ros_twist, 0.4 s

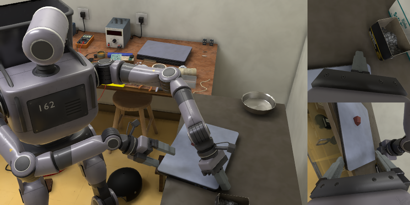R 497 239 56, 37 78 -51, 48 31 82, 94. L 694 360 18, 56 18 -81, 32 -95 1, 0. Camera 1239 -305 943, -68 46 -58, 55 83 1

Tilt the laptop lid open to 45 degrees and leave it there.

right_twist: {linear: {x: 0.010, y: 0.007, z: -0.003}, angular: {x: 0.00, y: 0.00, z: 0.00}}
right_gripper: {position: 0.094}
left_twist: {linear: {x: 0.000, y: 0.000, z: 0.000}, angular: {x: 0.00, y: 0.00, z: 0.00}}
left_gripper: {position: 0.000}
